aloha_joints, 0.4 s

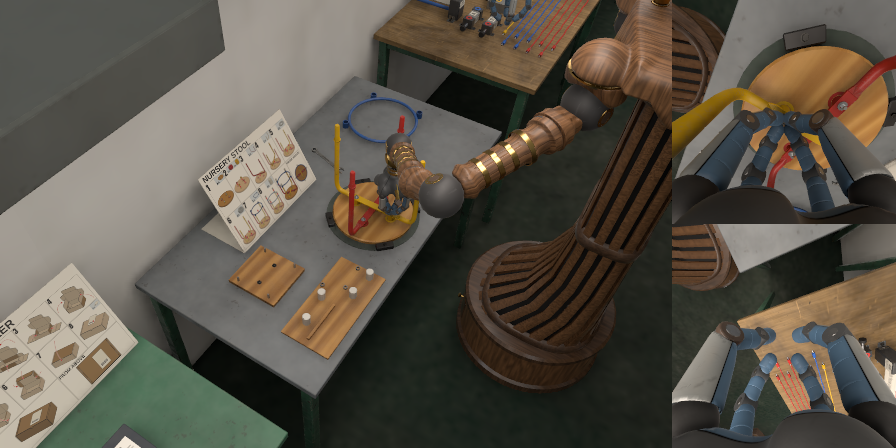R joints 83 87 -83 117 90 -98 98, 539 -486 388, 0 0 -100, 43 -90 0, 40, tips 0 -30 179, 30 0 179, 0 30 179, -29 0 178. L joints 67 79 -120 113 67 -68 -47, 542 347 74, 0 -1 -100, 18 98 -1, 6, tips 0 13 179, 13 0 179, 0 -13 179, -13 0 179. Torso joints 378. Base. Camera -42 1617 1579, 35 -55 -75, -84 -54 1
[1.171, 1.374, -2.090, 1.966, 1.164, -1.181, -0.827, 0.03, 0.000, 0.013, 0.179, 0.013, 0.000, 0.179, 0.000, -0.013, 0.179, -0.013, 0.000, 0.179, 1.454, 1.511, -1.441, 2.049, 1.578, -1.711, 1.718, 0.20, 0.000, -0.030, 0.179, 0.030, 0.000, 0.179, 0.000, 0.030, 0.179, -0.029, 0.000, 0.178, 0.378, 0.000, 0.000, 0.000]

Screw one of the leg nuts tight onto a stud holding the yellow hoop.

[1.192, 1.323, -2.068, 1.952, 1.135, -1.220, -0.578, 0.02, 0.000, 0.012, 0.179, 0.012, 0.000, 0.179, 0.000, -0.011, 0.179, -0.012, 0.000, 0.179, 1.452, 1.511, -1.441, 2.048, 1.577, -1.711, 1.718, 0.20, 0.000, -0.030, 0.179, 0.030, 0.000, 0.179, 0.000, 0.030, 0.178, -0.029, 0.000, 0.178, 0.378, 0.000, 0.000, 0.000]
